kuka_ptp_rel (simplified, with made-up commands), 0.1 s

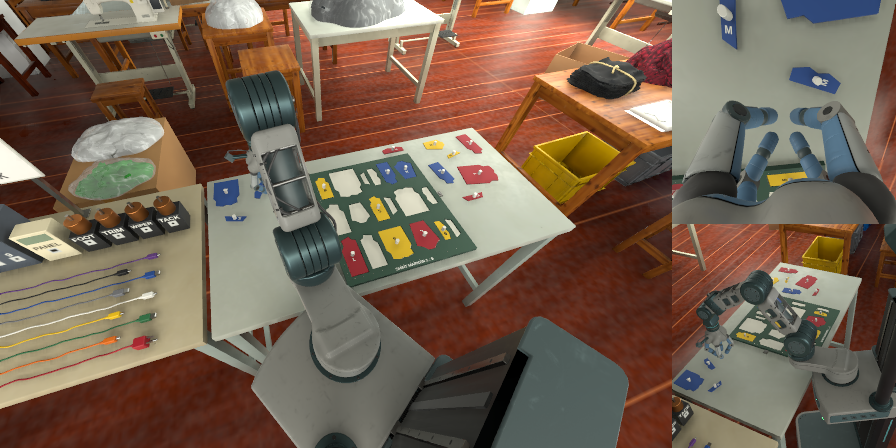R joints 20 3 29 100 0 51 61, 586 -215 70, 0 0 -100, 11 -99 0, 31, tips 0 -25 157, 24 0 157, 0 25 157, -24 0 157. Torso joints 580. Base. Head -48 54. Camera -11 108 722, 39 -44 -81, -74 -67 0

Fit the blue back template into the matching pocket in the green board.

PTP_REL {A1 -2.27, A2 0.48, A3 2.94, A4 -5.00, A5 -0.12, A6 1.83, A7 8.19}
GRIP(30.7)
